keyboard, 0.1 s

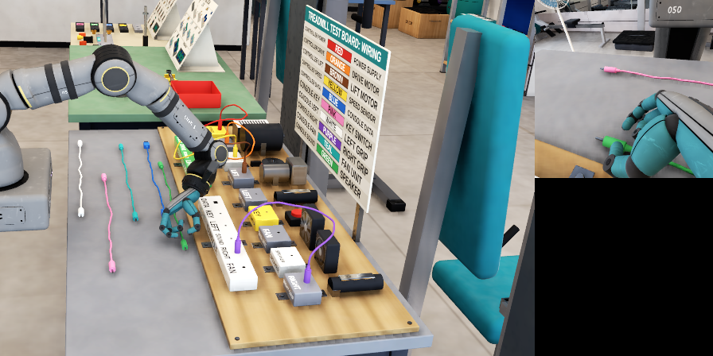R -133 720 1371, 30 69 -66, -95 20 -23, 11, tips 15 23 91, 14 55 92, 6 37 62. Base. Camera 1542, 3 38 92, 100 -7 0

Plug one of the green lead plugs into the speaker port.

> a1 f3 s2
